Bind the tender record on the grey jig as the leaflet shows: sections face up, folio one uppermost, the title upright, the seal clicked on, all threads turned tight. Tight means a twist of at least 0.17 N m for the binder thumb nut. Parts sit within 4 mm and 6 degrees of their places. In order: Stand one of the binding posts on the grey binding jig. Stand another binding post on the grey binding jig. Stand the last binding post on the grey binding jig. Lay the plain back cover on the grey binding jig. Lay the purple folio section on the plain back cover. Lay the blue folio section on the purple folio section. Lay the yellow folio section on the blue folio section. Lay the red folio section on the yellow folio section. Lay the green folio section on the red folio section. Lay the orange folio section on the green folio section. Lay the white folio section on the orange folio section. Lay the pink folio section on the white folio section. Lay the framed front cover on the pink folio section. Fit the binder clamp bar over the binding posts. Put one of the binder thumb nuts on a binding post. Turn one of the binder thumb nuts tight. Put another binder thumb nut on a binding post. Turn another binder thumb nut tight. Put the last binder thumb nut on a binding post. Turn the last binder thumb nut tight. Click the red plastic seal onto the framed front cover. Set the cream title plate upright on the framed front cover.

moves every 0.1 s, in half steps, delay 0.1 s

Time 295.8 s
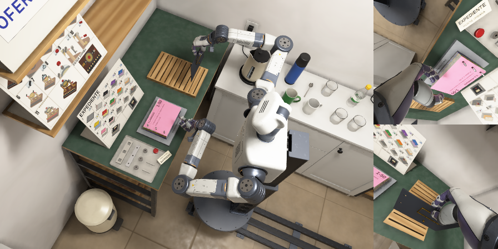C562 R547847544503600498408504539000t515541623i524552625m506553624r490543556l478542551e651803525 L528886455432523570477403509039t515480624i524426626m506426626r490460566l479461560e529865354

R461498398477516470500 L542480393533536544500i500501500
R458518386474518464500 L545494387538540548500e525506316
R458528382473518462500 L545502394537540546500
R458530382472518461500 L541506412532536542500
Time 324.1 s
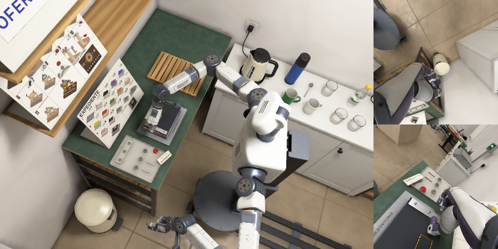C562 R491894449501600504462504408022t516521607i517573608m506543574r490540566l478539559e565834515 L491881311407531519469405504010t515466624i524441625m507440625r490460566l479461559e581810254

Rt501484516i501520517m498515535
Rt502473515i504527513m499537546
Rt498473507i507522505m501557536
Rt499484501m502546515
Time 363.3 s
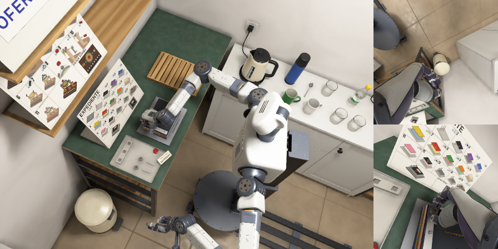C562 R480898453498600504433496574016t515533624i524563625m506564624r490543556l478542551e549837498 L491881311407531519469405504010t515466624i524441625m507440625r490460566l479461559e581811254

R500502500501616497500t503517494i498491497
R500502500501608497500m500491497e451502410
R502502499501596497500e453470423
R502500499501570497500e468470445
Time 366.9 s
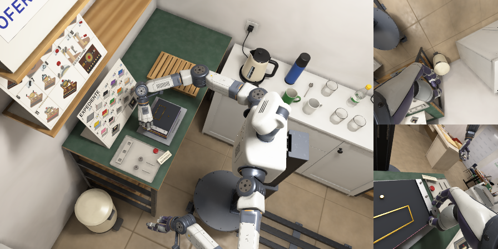C562 R481898454499600495534495406031t515524624i524570625m506570625r490540566l479539559e548836496 L491881311407531519469405504010t515466624i524441625m507440625r490460566l479461559e581811254

hold
R500500504503498501500
R499500503
Rt500504500i500496500m500496500
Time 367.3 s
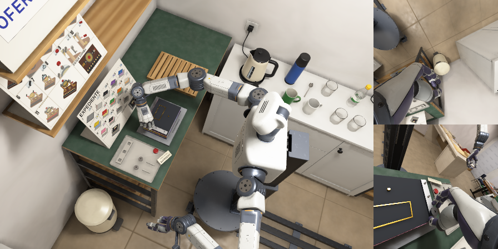C562 R481898454499600496543496410031t515524624i524570625m506570625r490540566l479539559e544835490 L491880311407531519469405504010t515466624i524441625m507440625r490460566l479461559e581811254

R498500501
Ri500496500m500496500
R501502502t499503500i500496500m500496500
R501502502500516500500t499503500m500496500
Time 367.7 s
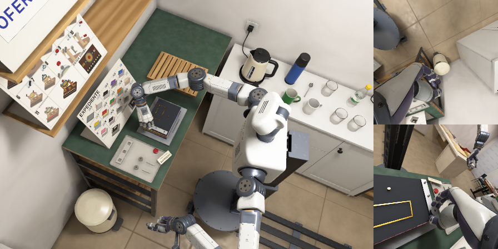C562 R480898454499600496543497410023t516528624i524565625m506566625r490540566l479539559e544835490 L491881311407531519469405504010t515466624i524441625m507440625r490460566l479461559e581811254

R501502502500552500500t500501500i499500500m500500501e540500560
R501502502500584500500t501510497i499496498m500496498r500500499l500500499
R504500503500602500500t503523492i498489496m499489495r500500497l500500498
R503498501499602503500t503529488i498485495m499485493l501500497e574482581
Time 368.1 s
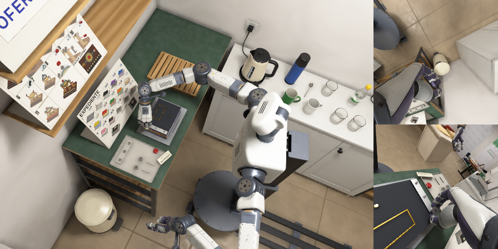C562 R480899455498600498490498400016t515532623i523562624m506565625r490540564l479539558e555835506 L491881311407531519469405504010t515466624i524441625m507440625r490460566l479461559e582811254

R502498499497584504500m499484493r500500497e547460557
R501498497498566501500i498486496m500483493r500500497l501501498e524442535
R500498500500560500500t503524490i498487496m500484493r500500497l500500498e510432522
R501498502501556502500t503520493i498490497m500488495r500500497l500500498
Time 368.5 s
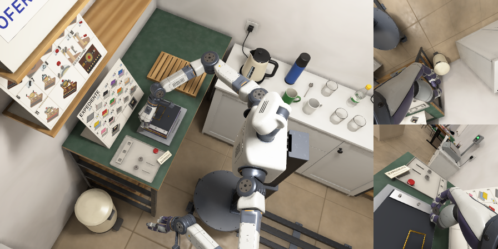C562 R481899454497600499440497420015t515533623i524561625m507564625r491540561l479540555e562824514 L491881311407531519469405504010t515466624i524441625m507440625r490460566l479461559e581811254

R501498502499552503500t502514496i499494498m499491497r500500497l500500498e497446504
R501498502498548501500t502511497i499495498m499492497l500501498e492450498
R501500502500544500500t501508498i499496499m499494498r499501498l500501498
R500500500500544500500t501505499i499497499m500495498l500501498
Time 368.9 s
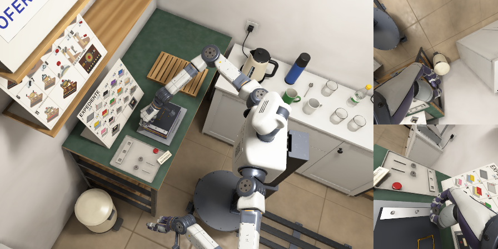C562 R481898454496600500415496447016t515533624i524562625m506565626r490540558l479540553e561815514 L491881311407531519469405504010t515466624i524441625m507440625r490460566l479461559e581811254

R500500500500546500500t501504498m500494497
R501500502500562500500t501504499i499497499m500494498r500501499l500501499
R501500502500578500500t501505498r500502499e489532488
R500500500500592500500t503511497i499494499m499491497
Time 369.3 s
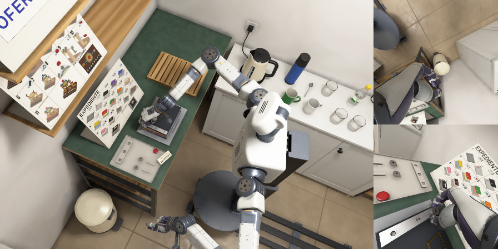C562 R481898454496600501402497481018t514532623i524562625m507565626r490541557l478541551e561819514 L491880311407531519469405504010t515466624i524441625m507440625r490460566l479461559e582811254

R497500499501606502500t503514496i499492498m499489496
R497500499501614502500m499489495e437530430
R498500501500618500500t501514496i499492497m500489496
R498500501502618499500t501513496m500490496
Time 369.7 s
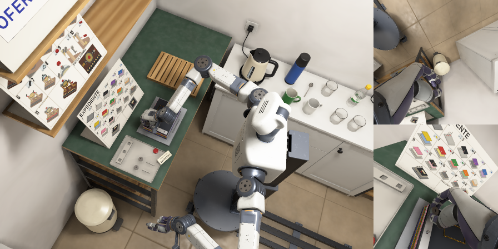C562 R480898454497600503417496556016t515532623i524561625m506564625r490542556l478542551e552826505 L491881311407531519469405504010t515466624i524441625m507440625r490460566l479461559e581811254

R500500500502620499500t501507498i499496499m500493498r500501499e447536406
R501500502502616499500i499498500m499494498
R503500501501604497500t501506499e462514418
R503500501501586497500e467492431
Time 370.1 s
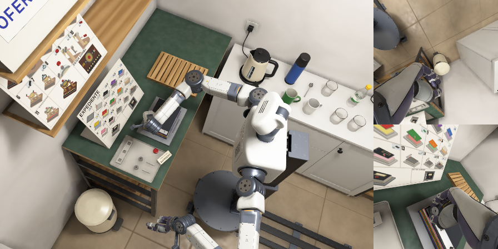C562 R480898454501600503490497599017t515531624i524561625m506564626r490543556l478542551e541834486 L491881311407531519469405504010t515466624i524441625m507440625r490460566l479461559e581811254

R502500499502548499500i499497499m500495498
Rr500500501
Rt501505499
Ri499497499m500496498l500500501
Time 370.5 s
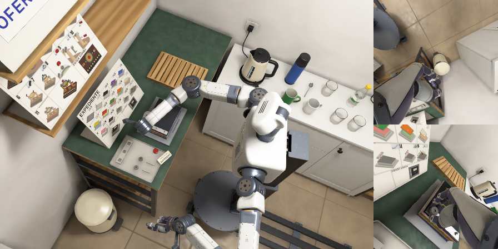C562 R480898454502600504521496598017t515531624i524562625m506564626r490543556l478542551e537833476 L491881311407531519469405504010t515466624i524441625m507440625r490460566l479461559e581811254

R502500499t501503499i499498499m500497499
Rt500501500i500499500m500499500
Rt500499500i500501500m500501500l500500499
Rt500497500i500503500m500503500r500500499
Rt500495500i500506500m500505500r500499500l501500500
Rt500494500i500508500m500505500r500498504l500500503
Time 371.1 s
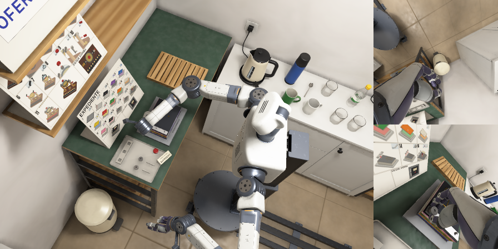C562 R480898454503600504521496598021t515529624i524564626m506566626r490543556l478542551e537833476 L491881311407531519469405504010t515466624i524441625m507440625r490460566l479461559e581811254

Rt500496500i500506500r500499504l500499504
Ri499502500r500497504l501498506
R500500500500496500500r500499505
R500498500500482500500i500499500l500500502
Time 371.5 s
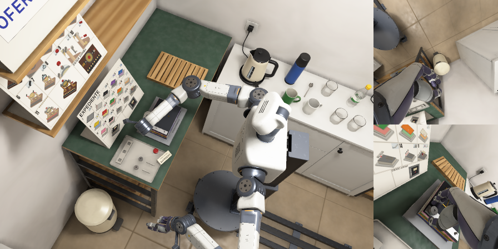C562 R480898454503600504520496598032t515524624i524571626m506570626r490540561l478540556e537833477 L491881311407531519469405504010t515466624i524441625m507440625r490460566l479461559e581811254

R500496500500462500500r500501503l500500502e506480528
R501498502500430500500r500500502
R501500502500402500500
R503500501500390500500e539466584
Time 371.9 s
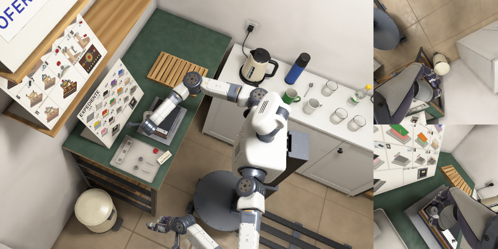C562 R480898454501600504490496599032t515524624i524570626m506571626r490540565l478540559e539830483 L491881311407531519469405504010t515466624i524441625m507440625r490460566l479461559e581811254

R504500500500390500500
R503500501500390500500l500499501e556468586
R501500502497390499500
R502500504497390499500e563472573
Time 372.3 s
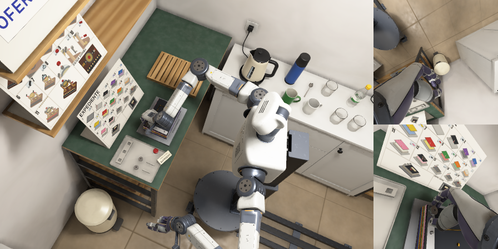C562 R481898454498600505420496560032t515524624i524570626m506571626r490540566l478539559e548823501 L491880311407531519470405504010t515466624i524441625m507440625r490460566l479461559e581811254

R502500504498392501500
R502500504498404501500e535464535
R501502502499414498500
R498500501497426499500e494442494
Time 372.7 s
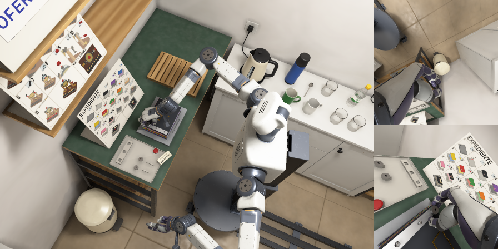C562 R481898454496600502401497485032t516524624i524570626m506571626r490540566l478539560e559816513 L491880311407531519470405504010t515466624i524441625m507440625r490460566l479461559e581811254

R495498503498444501500
R495498503499462503500e489472488
R496498502498466501500e500504500
R498498501500466500500
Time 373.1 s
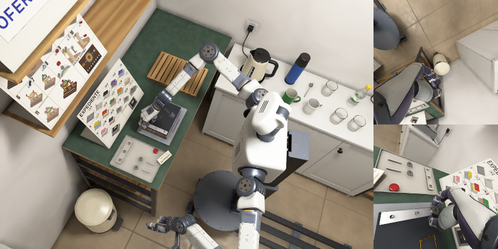C562 R481898454496600500418497442032t515524624i524570626m506571626r490540566l478539560e557807511 L491881311407531519469405504010t515466624i524441625m507440625r490460566l479461559e581811254

R499500503500466500500e516556516 Le500500500
R499502503500462500500
R499502503500448500500e512580505
R498500501500436500500e501588490
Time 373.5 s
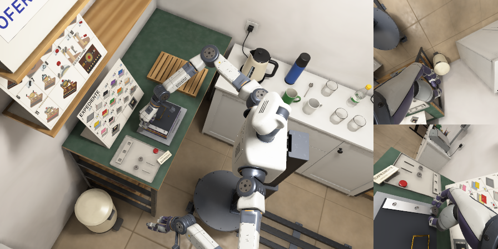C562 R481898454496600499434497425032t515524624i524570626m506571626r490540566l478539560e560816514 L491881311407531519469405504010t515466624i524441625m507440625r490460566l479461559e581811254

R501500502500426500500e487584473
R498500501500410500500
R498502501500398500500
R496500497500402500500
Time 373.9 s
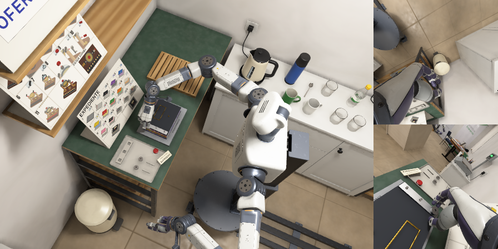C562 R481898455497600497484497401032t515524624i524570626m506571626r490540566l478539560e557833508 L491880311407531519469405504010t515466624i524441625m507440625r490460566l479461559e581811254

R496498497502414499500
R497496499502446499500
R500498500502480499500
hold
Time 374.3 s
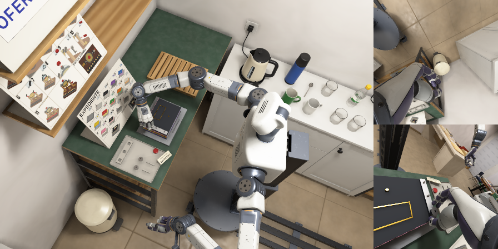C562 R480898454500600495543496410032t515524624i524570626m506571626r490540566l478539560e544834491 L491881311407531519469405504010t515466624i524441625m507440625r490460566l479461559e581811254

hold
hold
hold
R497498499t500504500i500494500m500494500
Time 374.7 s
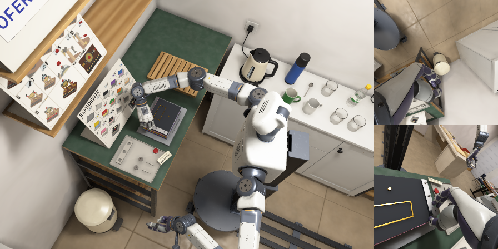C562 R481898455500600496543496410032t515524624i524570626m506571626r490540566l478539560e544834490 L491880311407531519469405504010t515466624i524441625m507440625r490460566l479461559e581811254

R497498499
R499500498t500504500i500494499m500494499
Rt500504500i500495499m500495499
R500502500i500496500m500496500
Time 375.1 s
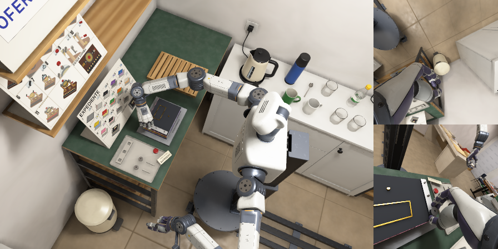C562 R480898454500600496543496410022t516528624i524564625m506565625r490540566l478539560e543834490 L491881311407531519469405504010t515466624i524441625m507440625r490460566l479461559e581811254

R501502502500508500500t499499500i500500501m500499500
R501502502501544502500t501515495i498494498m499493497r500500499l501501498e535496556
R501502502501582502500t503531487i497486494m499486492r500500497
R504500503500600500500t505537483i497482492m499483491l501500497
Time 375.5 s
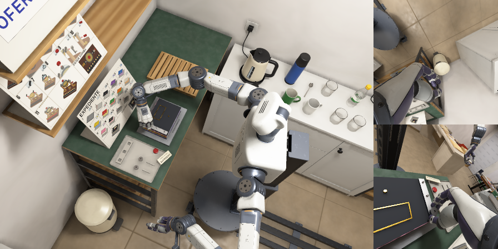C562 R480898454499600497522498402017t514530623i524562625m506562625r490540565l479539559e550834500 L491881311407531519469405504010t515466624i524441625m507440625r490460566l479461559e581811254

R503498501498600501500i497481492r500500497l501500497e571482580
R504498498496588502500i497480492m500482492r500500497e554464562
R502498499498572501500t507533485i497481493m500483492r500500497l500500498
R502498499500562500500t508530487i497483494m499484493r500500497l500500498
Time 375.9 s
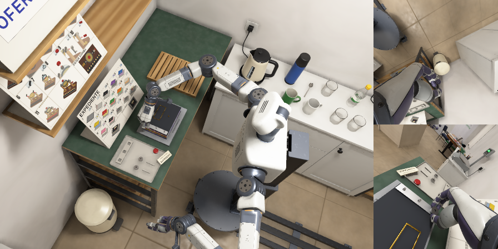C562 R480898454497600498461497408015t513532623i524562625m506562625r491540562l479539556e560830511 L491880311407531519469405504010t515466624i524441625m507440625r490460566l479461559e581811254

R504500498500558500500t509527489i497487495m498486494l500500498
R504500498499556503500t508521492i497489496m498489495r500501497l500501498e506456511
R504500498499552503500t508518494i498490497m499490496l500501498e497454504
R504500498500550500500t507517495i498490497
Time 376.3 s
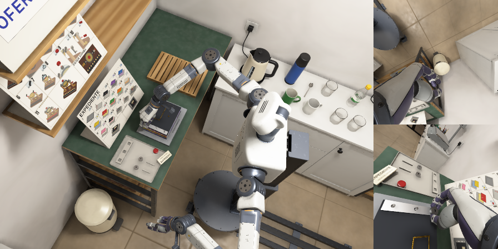C562 R480898454496600500426497433016t513532623i524562625m507562625r491540558l479540553e562822515 L491880311407531519469405504010t515466624i524441625m507440625r490460566l479461559e581811254

R504500498499548498500t507516495m500491496r499501499l500501499
R503500496500550500500l500501499
R503500496500562500500r499501499
R503500496500580500500t507519493i497488495m499489495r500502499
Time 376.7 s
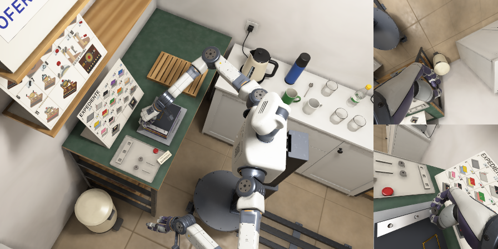C562 R481898454496600501407496465016t514531624i524562625m506563625r490541557l478541552e562821515 L491881311407531519469405504010t515466624i524441625m507440625r490460566l479461559e582811254

R500500496501594502500t508522492i497487495m499488495e468532467
R500500496501606502500t508523491i497485494m499487494
R500500496500614500500t508527490i497483494m500486494e435528426
R498500496502616499500t507527489
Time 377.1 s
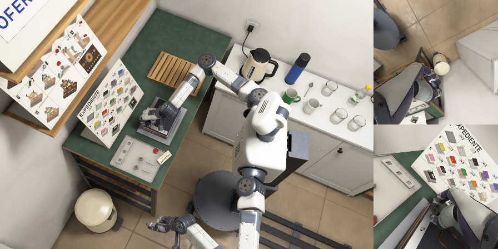C562 R480898454497600502405496531016t515532623i524563625m506562625r490543556l478541551e556829509 L491880311407531519469405504010t515466624i524441625m507440625r490460566l479461559e581811254

R498498496502618499500
R498500496502620499500t508525490i497485494m499488494e445532403
R498500496502616499500t508523492i498486495m499489495e448520401
R498500496502604499500t508521493i498488496m499490496e455496413
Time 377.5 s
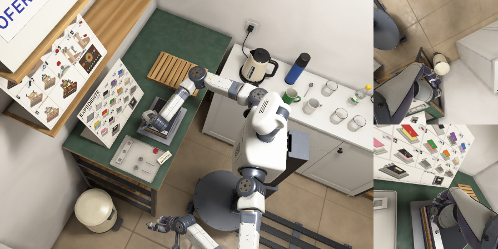C562 R480898454500600503462497592016t514531624i524562625m507562625r490543556l478541551e544835490 L491881311407531519469405504010t515466624i524441625m507440625r490460566l479461559e581811254

R501500497502582499500t508520493e465486432
R501498497502548499500t508518494i497489496m499491496
hold
Rt508517494
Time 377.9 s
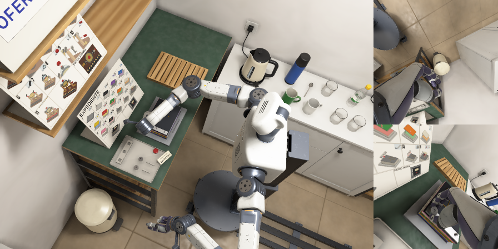C562 R480898454502600503520496598016t514531624i524562625m506562625r490543556l478541551e537834477 L491881311407531519469405504010t515466624i524441625m507440625r490460566l479461559e581811254

Rt508519494
Rt505512496i499492497m500494497
Rt501503499i500498499m500499499
Rt500498500i500501500m500502500
Rt500496500i499503500m500503500
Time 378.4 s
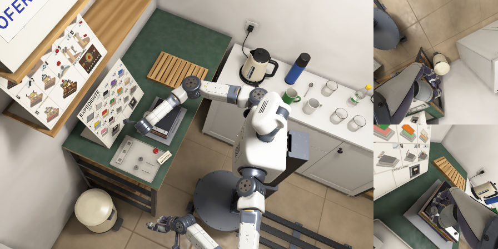C562 R480898454502600503520496598017t514531624i524563625m506563625r490543556l478541551e537834477 L491881311407531519469405504010t515466624i524441625m507440625r490460566l479461559e581811254

Rt500493500i499506500m500506500r500500501l500500501
Ri499506500m500506500r500498504l500500503
Rt500496501i500504500r500499503l500499503
Rt501499501i500501500r500498506l501498505
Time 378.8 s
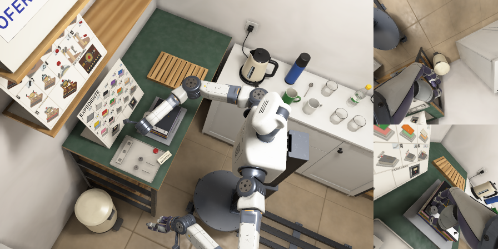C562 R480898453502600503520496598030t514525624i523569625m506569625r490542557l478541552e537834476 L491881311407531519469405504010t515466624i524441625m507440625r490460566l479461559e581811254

R498500501500498500500l500499503
R498500501500490500500r500500504l500500503
R499498498500470500500r500500502l500500502
R500498500500436500500r500500502
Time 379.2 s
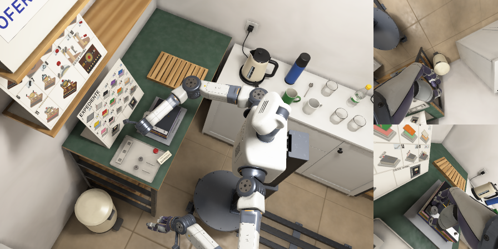C562 R480898453502600503514496599032t515524625i523571625m506570625r490541564l478540557e538834478 L491881311407531519469405504010t515466624i524441625m507440625r490460566l479461559e581811254

R501498502500406500500r500500502e525470571
R504498503500394500500r500500502l501500501
R505500502500394500500e543468583
R503502501500394500500
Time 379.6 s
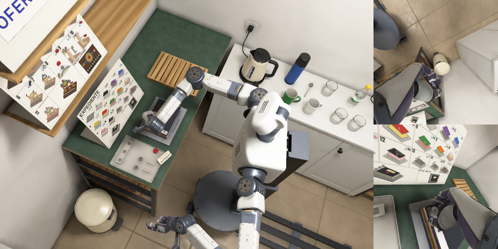C562 R480898453500600505447496585032t515524625i523570625m506570625r490541566l479540559e545827495 L491881311407531519470405504010t515466624i524441625m507440625r490460566l479461559e581811254

R502500499500394500500l500499501e553468576
R503500501500392500500
R502500504497394499500e557474562
R500500504497398499500
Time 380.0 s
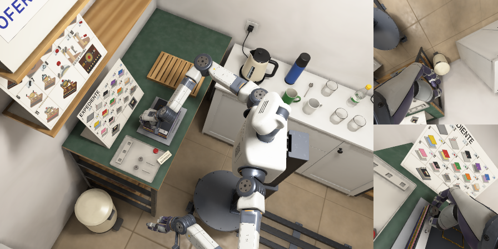C562 R481898453497600504402496521032t515524625i523570625m506570625r490540566l479539560e556821510 L491881311407531519469405504010t515466624i524441625m507440625r490460566l479461559e581811254

R500500504497404499500e523450526
R497500504498428501500
R495498503498452501500t499499500e495458496
R496498502498464501500
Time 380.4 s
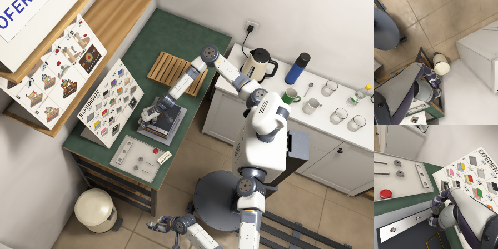C562 R481898454496600502407497463032t515524625i523570625m506570625r490540566l479539560e559814513 L491881311407531519469405504010t515466624i524441625m507440625r490460566l479461559e582811254

R497498504498466501500
R499502503500466500500e494492494
R496498502500464500500e510534510
R498500501500458500500
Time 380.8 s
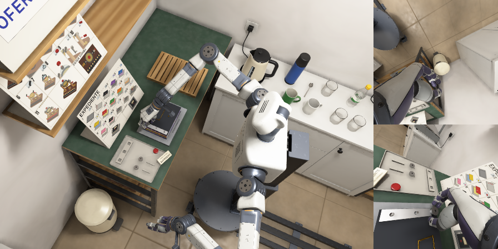C562 R481898454496600500420496440032t515523624i523570625m506570625r490540566l479539560e557808511 L491881311407531519469405504010t515466624i524441625m507440625r490460566l479461559e581811254

R499500503500450500500e515580510
R501500502500446500500e506582499
R501502502500444500500e500574488
R498500501500428500500
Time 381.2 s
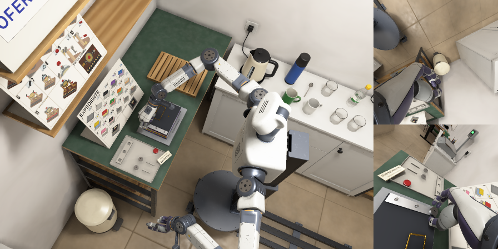C562 R480898454496600499446497416032t515523624i523570625m506570625r490540566l479539560e560823513 L491880311407531519469405504010t515466624i524441625m507440625r490460566l479461559e581811254

R498502501500410500500
R497500499500408500500
R497500499500416500500
R497498499502446499500
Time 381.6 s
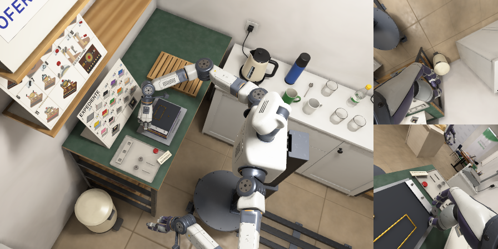C562 R480898454498600496511496401032t515523624i523570625m506570625r490540566l479539560e549833499 L491881311407531519469405504010t515466624i524441625m507440625r490460566l479461559e581811254

R499498498502478499500
hold
hold
hold
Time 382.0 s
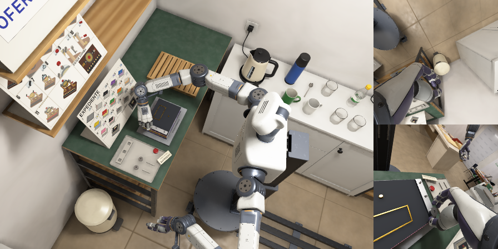C562 R480898454499600495527496404032t515523624i523570625m506570625r490540566l479539560e547834496 L491881311407531519469405504010t515466624i524441625m507440625r490460566l479461559e581811254

hold
Rt500505500i500495500m500491500
R500502500m500490500
Rt500505500i500495500m500495500
